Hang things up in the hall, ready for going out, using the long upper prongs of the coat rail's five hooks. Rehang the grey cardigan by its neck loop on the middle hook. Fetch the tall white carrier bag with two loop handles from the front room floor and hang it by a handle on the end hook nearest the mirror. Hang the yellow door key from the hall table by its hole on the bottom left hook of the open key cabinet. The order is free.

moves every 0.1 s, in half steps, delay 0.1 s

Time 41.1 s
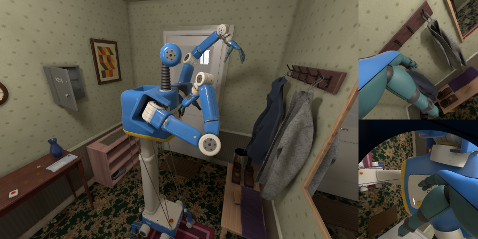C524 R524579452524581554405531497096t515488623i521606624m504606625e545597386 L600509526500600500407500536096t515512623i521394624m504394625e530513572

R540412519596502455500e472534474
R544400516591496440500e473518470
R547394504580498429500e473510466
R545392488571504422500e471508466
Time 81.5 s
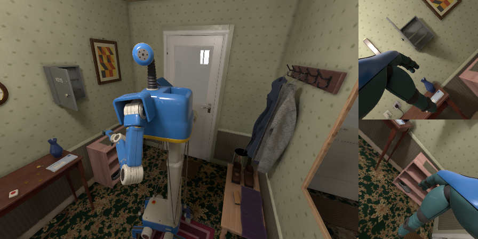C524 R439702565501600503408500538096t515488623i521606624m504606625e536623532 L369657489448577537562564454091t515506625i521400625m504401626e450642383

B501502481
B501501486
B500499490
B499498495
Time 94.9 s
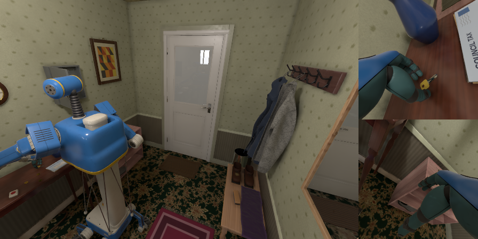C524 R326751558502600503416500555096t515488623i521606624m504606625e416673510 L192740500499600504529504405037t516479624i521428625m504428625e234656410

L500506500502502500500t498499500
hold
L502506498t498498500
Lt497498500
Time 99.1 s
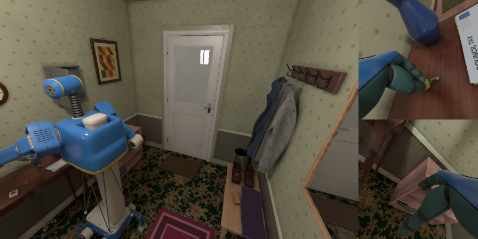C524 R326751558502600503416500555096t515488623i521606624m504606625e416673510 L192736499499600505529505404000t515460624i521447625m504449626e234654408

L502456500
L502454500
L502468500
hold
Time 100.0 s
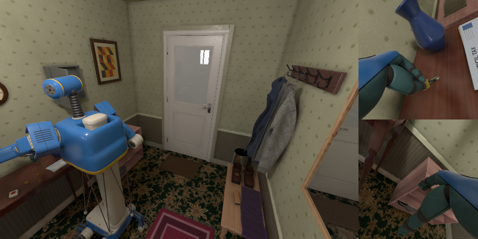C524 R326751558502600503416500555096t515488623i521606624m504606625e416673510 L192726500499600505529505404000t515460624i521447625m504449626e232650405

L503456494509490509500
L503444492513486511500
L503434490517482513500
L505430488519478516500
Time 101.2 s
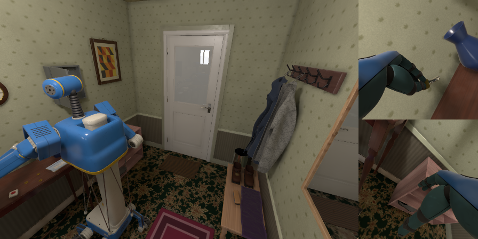C524 R326751558502600503416500555096t515488623i521606624m504606625e416673510 L192697494463588531555548431000t515458624i521448625m504450625e250664384

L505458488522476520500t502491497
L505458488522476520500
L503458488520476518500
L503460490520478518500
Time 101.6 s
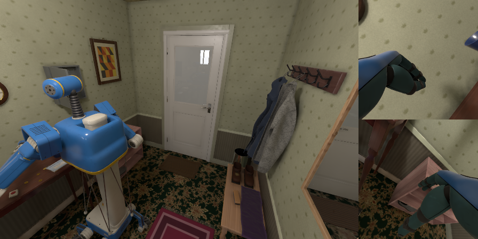C524 R326751558502600503416500555096t515488623i521606624m504606625e416673510 L192688492446576536558564450000t515457623i521449625m504451625e261676384

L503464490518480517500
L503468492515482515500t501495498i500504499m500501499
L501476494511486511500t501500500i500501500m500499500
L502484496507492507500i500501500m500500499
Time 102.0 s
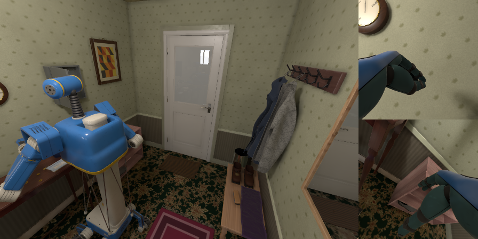C524 R326751558502600503416500555096t515488623i521606624m504606625e416673510 L191680489433565536556576467000t515457623i521448625m504451625e271687389

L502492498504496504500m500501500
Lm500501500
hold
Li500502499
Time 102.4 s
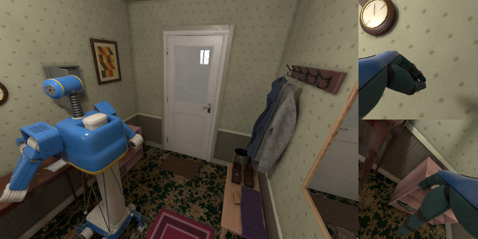C524 R326751558502600503416500555096t515488623i521606624m504606625e416673510 L191678489430561536555579472000t515459624i521448625m504450625e274690392

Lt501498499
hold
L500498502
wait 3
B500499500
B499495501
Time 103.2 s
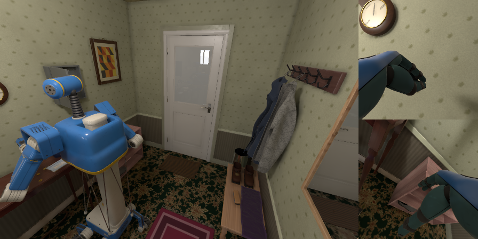C524 R326751558502600503416500555096t515488623i521606624m504606625e416673510 L191678489430561536555579472000t515459623i522448625m504450625e273690392

B498489503
B497482505
B496476507
B495471508
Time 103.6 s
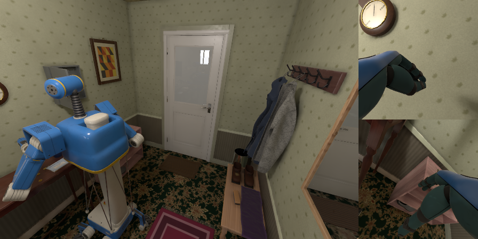C524 R328750561502600504416500554096t515488623i521606624m504606625e418673514 L193679491429561535555579473000t515459623i522448625m504450625e276690395

B494466510
B493460511
B492455512
B492451514
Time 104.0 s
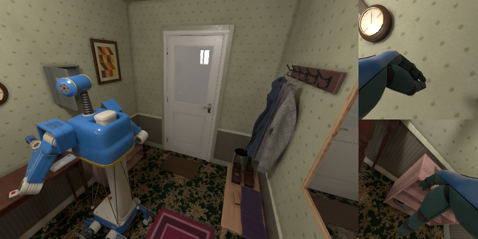C524 R333750574502600504414500552096t515488623i521606624m504606625e424673528 L201678500428561533556579474000t515459623i522448625m504450625e286690405

B491446515
B491442516
B490437517
B489435518
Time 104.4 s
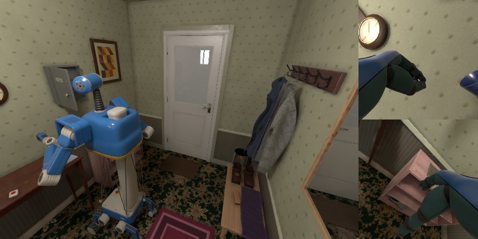C524 R340750594502600504412500548096t515488623i521606624m504606625e433673550 L212678513427561530557579477000t515459623i522448625m504450625e300690422

B488432519
B488429521
B487426522
B486425522
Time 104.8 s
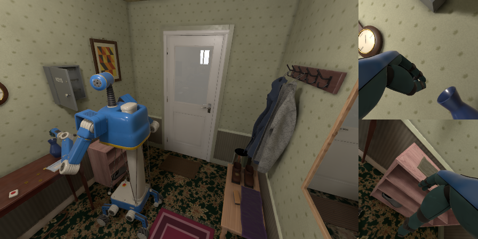C524 R348751619502600503410500543096t515488623i521606624m504606625e442673579 L223678533425562526558579480000t515459623i522448625m504450625e316690444

B486425521
B487425521
B488424521
B489424521
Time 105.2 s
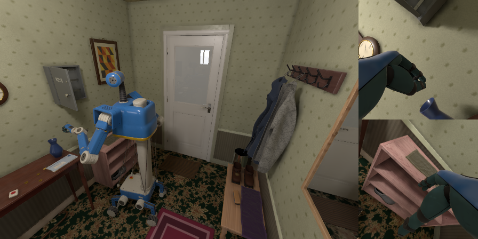C524 R356750646501600504407500537096t515488623i521606624m504606625e453672610 L238678551424561521559579483000t515459623i522448625m504450625e337690467

B489424520
B489425520
B490428519
B490430519
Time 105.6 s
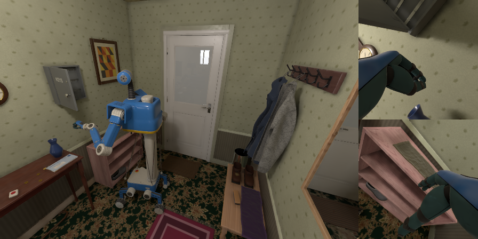C524 R361750674501600504405500531096t515488623i521606624m504606625e460672644 L249678572423561516560579487000t515459623i522448625m504450625e353690494

B490434519
B490437518
B490442515
B491445515
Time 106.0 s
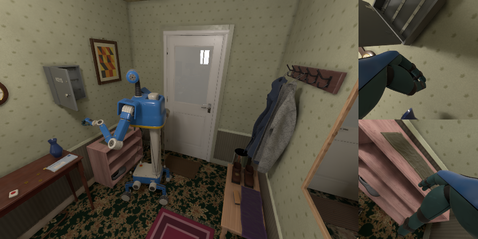C524 R365750697500600504404499526096t515488623i521606624m504606625e464673675 L258678589422561512560579491000t515459623i522448625m504450625e365690520

B491448515
B492452513
B493457512
B494463510
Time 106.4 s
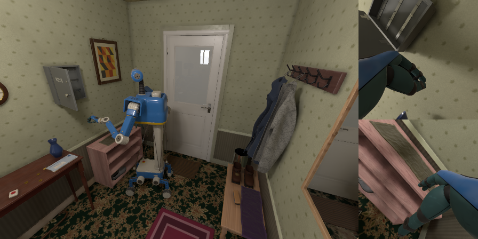C524 R366751717501600504403500522096t515488623i521606624m504606625e466673700 L263678606422561509561579493000t515459623i522448625m504450625e373690540

B495470509
B495475507
B496481506
B498486504
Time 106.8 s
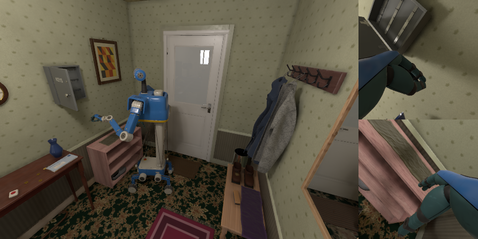C524 R367751728501600504402500520096t515488623i521606624m504606625e468673715 L267678614421561507561579494000t515459623i522448625m504450625e379690553

B499492502
hold
hold
L502498496
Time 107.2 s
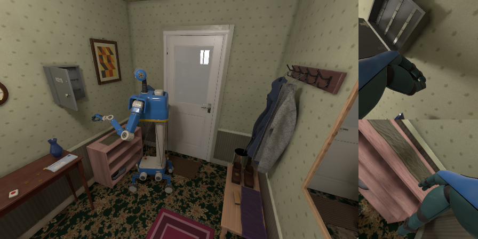C524 R367751730501600504402500519096t515488623i521606624m504606625e468673719 L268678616421561506561579494000t515459623i522448625m504450625e380690556

hold
hold
hold
B500501500
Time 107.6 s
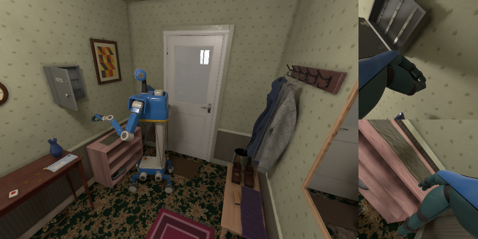C524 R367751730501600504402500519096t515488623i521606624m504606625e468673719 L268678615421561507561579495000t515459623i522448625m504450625e380690556

B501506499
B502514497
B504523495
B505531494
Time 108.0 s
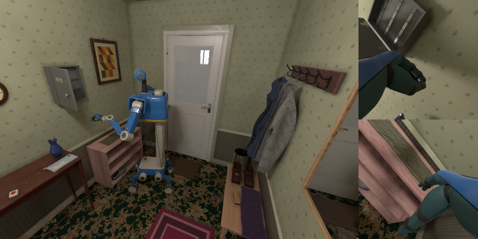C524 R367751728500600503402500520096t515488623i521606624m504606625e468673716 L267678614421561507561579494000t515459623i522448625m504450625e380690554

B507538492
B508544491
B509550490
B510556489
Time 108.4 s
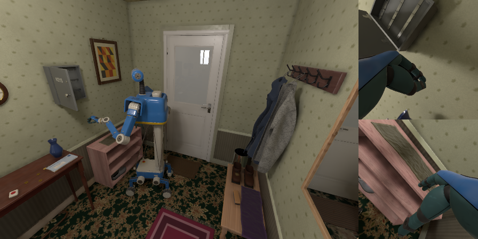C524 R365751712501600504402500522096t515488623i521606624m504606625e466673700 L263678600422561509561579493000t515459623i522448625m504450625e375690540

B511561487
B512564486
B512568486
B513571485
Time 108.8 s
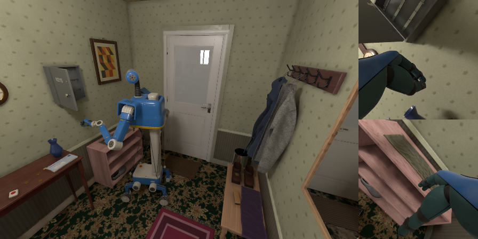C524 R363751688501600504403500526096t515488623i521606624m504606625e463673674 L256678580422561512561579491000t515459623i522448625m504450625e366690517

B513574484
B514575485
B513574485
B513572485
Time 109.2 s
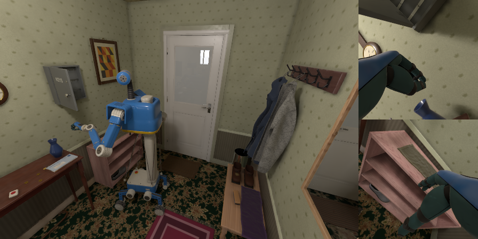C524 R358751661501600503405500530096t515488623i521606624m504606625e459672640 L247678558423562515560579488000t515459623i522448625m504450625e356690488

B513571485
B513567486
B512563487
B511560488
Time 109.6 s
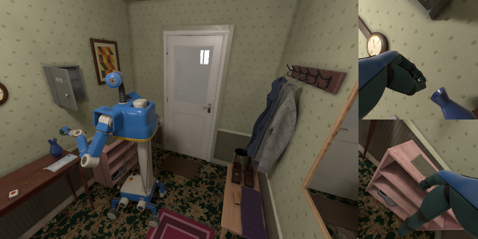C524 R353750633501600504406500534096t515488623i521606624m504606625e453672609 L237678535423561519560579485000t515459623i522448625m504450625e343690461

B509555489
B508550489
B507543491
B507536493
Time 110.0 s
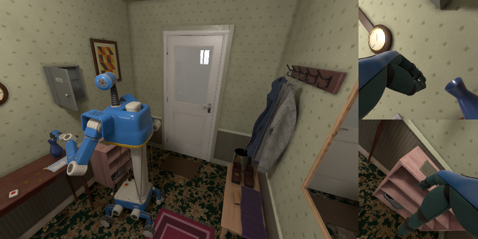C524 R348750613501600504407500537096t515488623i521606624m504606625e447672584 L230678519424561521559579484000t515459623i522448625m504450625e332690441

B506530494
B504521495
B502513497
hold
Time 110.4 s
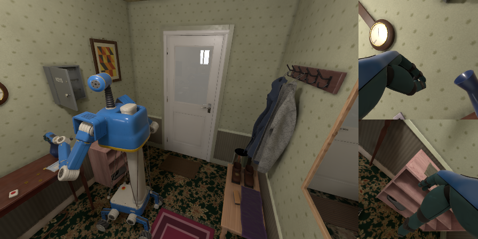C524 R345750603502600504408500539096t515488623i521606624m504606625e443672572 L225678511424562522559579483000t515459623i522448625m504450625e326690430

hold
hold
hold
hold
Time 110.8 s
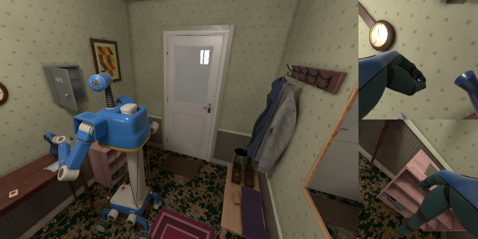C524 R345750603501600503408500539096t515488623i521606624m504606625e443672570 L225678511424561522559579482000t515459623i522448625m504450625e325690429

hold
hold
hold
hold
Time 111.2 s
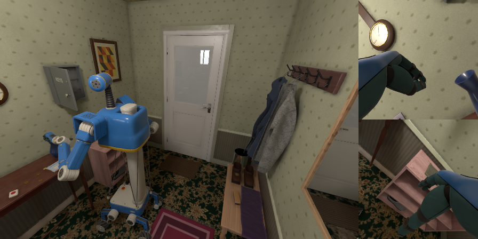C524 R345750603501600504408500539096t515488623i521606624m504606625e443672570 L225678511424561522559579482000t515459623i522448625m504450625e325690428

hold
R502500498 L500506496500500496500t501500500i499500500m500498500
L497512492499498492500t500508501i500492501m500490501
L491520489497496486500t500517501i501484501m500485501
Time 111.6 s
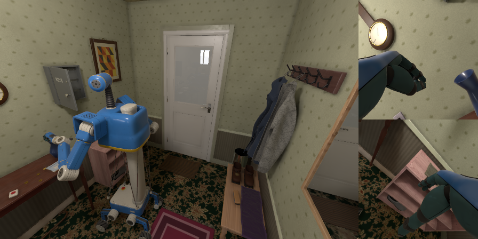C524 R345750603501600504408500539096t515488623i521606624m504606625e443672570 L225679510425563522560578482000t515459623i521448625m504449625e325689428

L487530485496494478500t500518500i500482500m500483500
L482538481496494472500t500513500i500487500m500488500
L478546480495492468500m500491500
L478548478495490466500
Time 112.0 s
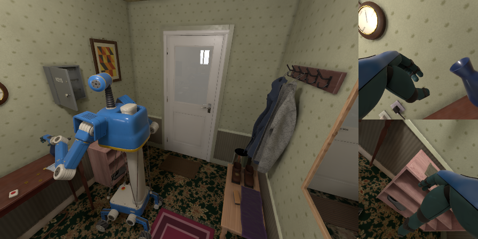C524 R345750603501600504408500539096t515488623i521606624m504606625e443672570 L222686508436575517573567483032t515477624i521429625m504431625e321687427

L478550478493490464500m500498500
L478550478493492464500e449478516
L476550478493492466500e447478519
L476548478495492466500
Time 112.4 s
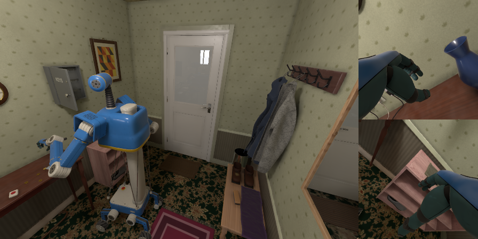C524 R345750603501600504408500539096t515488623i521606624m504606625e443672570 L218697503455589510588546486036t515479624i521428626m504428625e313683428

L476548478495492466500
L476550478495490464500
L478550478493490466500
L480542482495492470500
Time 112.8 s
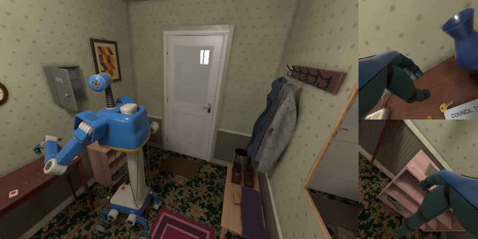C524 R345750603501600504408500539096t515488623i521606624m504606625e443672570 L213707499478598504597522490036t515479624i521428626m504428625e306679430

L484536483496494476500
L489526487496496482500
L493518491499498488500
L497508494
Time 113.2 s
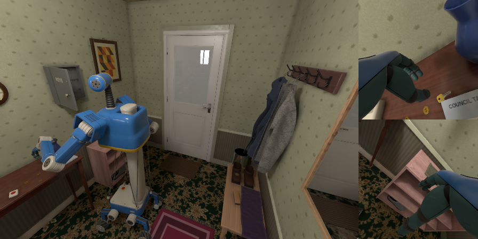C524 R345750603501600504408500539096t515488623i521606624m504606625e443672570 L210714496494600500600506494036t515479624i521428626m504428625e300677435

hold
hold
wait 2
L501502494
L501504492
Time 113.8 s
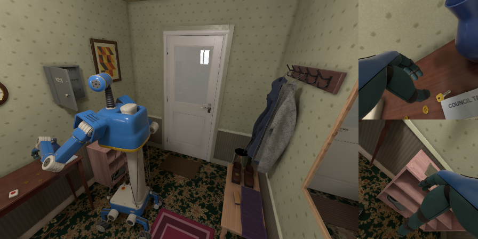C524 R345750603501600504408500539096t515488623i521606624m504606625e443672570 L210715496495600501600505494036t515479624i521428626m504428625e299677435

hold
hold
hold
L500508496
L495518494500502500500
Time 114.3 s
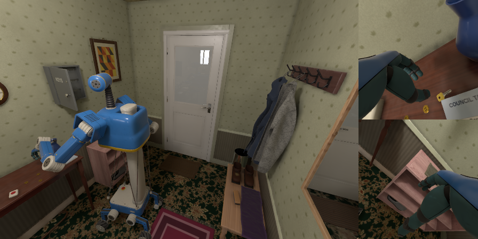C524 R345750603501600504408500539096t515488623i521606624m504606625e443672570 L210715496495600501600505494036t515479624i521428626m504428625e300677435

L491532491498504502500
L489542489500506504500
L487554487501506506500
L485560487501506506500
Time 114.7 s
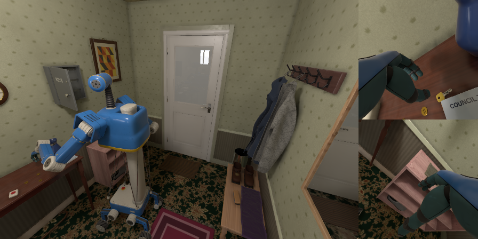C524 R345750603501600504408500539096t515488623i521606624m504606625e443672570 L208722494494600501599506491036t515479624i521428626m504428625e300678435

L487558489500504504500
L491550491500504504500
L495540494
L500530496
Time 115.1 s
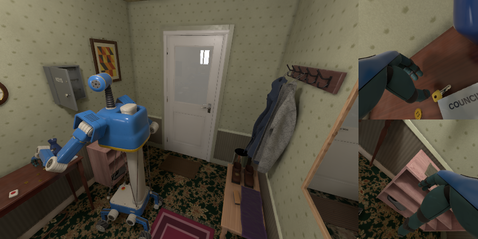C524 R345750603501600504408500539096t515488623i521606624m504606625e443672570 L205734492491600500599509487036t515479624i521428626m504428625e302680437

L502520498
L502514498
L502510496
hold
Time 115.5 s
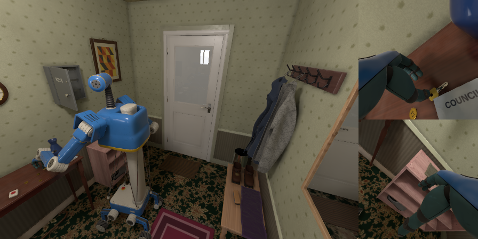C524 R345750603501600504408500539096t515488623i521606624m504606625e443672570 L205738492491600501599509487036t515479624i521428626m504428625e302681439

L502502498
hold
L502500498
hold
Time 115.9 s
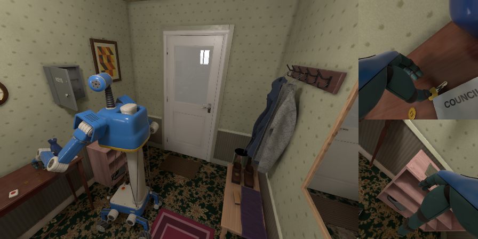C524 R345750603501600504408500539096t515488623i521606624m504606625e443672570 L205738492491600501599509487036t515479624i521428626m504428625e302682439

hold
hold
L502502498
L502504498
L502504498
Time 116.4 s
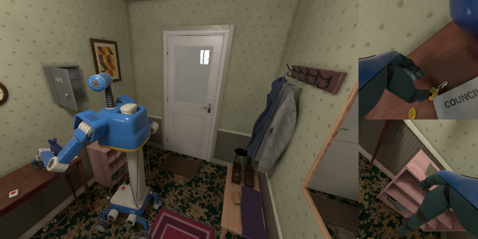C524 R345750603501600504408500539096t515488623i521606624m504606625e443672570 L205738492491600501599509487036t515479624i521428626m504428625e302682439

hold
L502502498
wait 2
L500504496
L498504496
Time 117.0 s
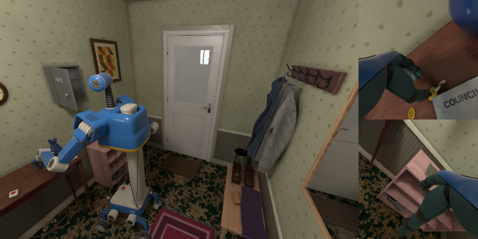C524 R345750603501600504408500539096t515488623i521606624m504606625e443672570 L205739492491600501599509487036t515479624i521428626m504428625e302682439

L494502497
L490502499
L486502499
L484502499t500498500
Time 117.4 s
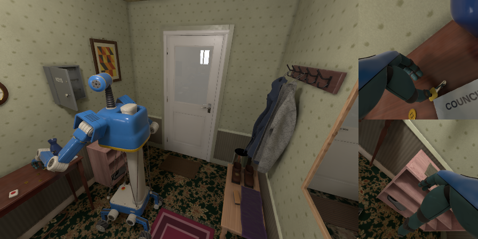C524 R345750603501600504408500539096t515488623i521606624m504606625e443672570 L203739492491600501599509487037t515480624i521428626m504428625e301681440

L486502499
L488502499
L488502499
L486502499
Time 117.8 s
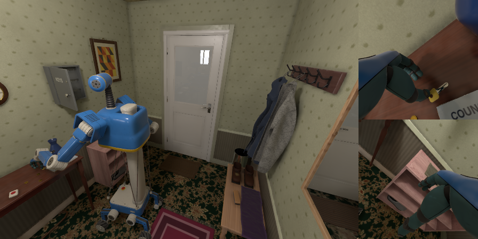C524 R345750603501600504408500539096t515488623i521606624m504606625e443672570 L200739493491600501599509487036t515479624i521428626m504428625e299680442

L488502497
L492502497
L496502496
L498502498
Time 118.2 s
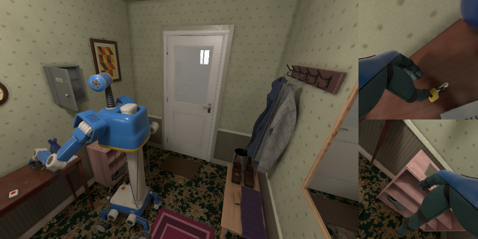C524 R345750603501600504408500539096t515488623i521606624m504606625e443672570 L197739493491600501599509487036t515478624i521428626m504428625e297679444

hold
hold
hold
L502498498
L502496496t500500501
